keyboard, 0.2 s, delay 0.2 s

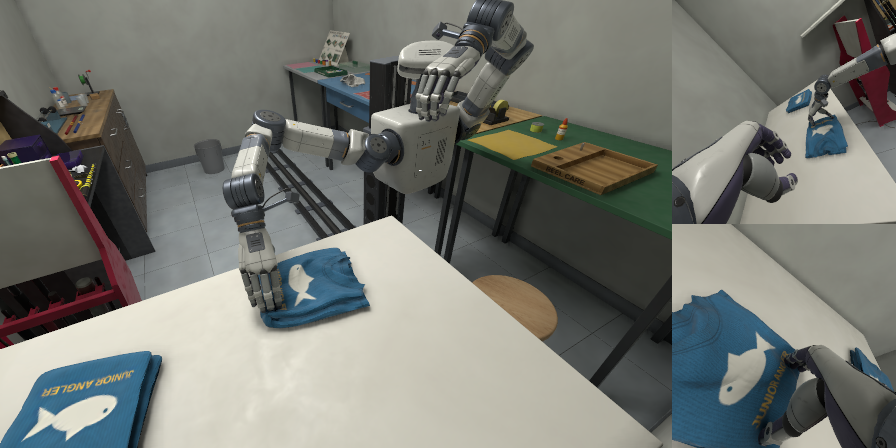R -171 536 516, 0 100 -1, 29 -1 -96, 96, tips 16 -10 123, 21 105 124, 4 104 126, -13 106 122, -28 104 102. L 193 218 699, -18 97 -18, 74 25 63, 22, tips 15 -28 124, 21 -66 125, 4 -65 125, -13 -67 121, -28 -68 109. Base. Camera 1362, -3 58 81, 100 5 0

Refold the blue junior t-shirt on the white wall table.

R> d7 r18 s1 k1 middle -1 1 -1
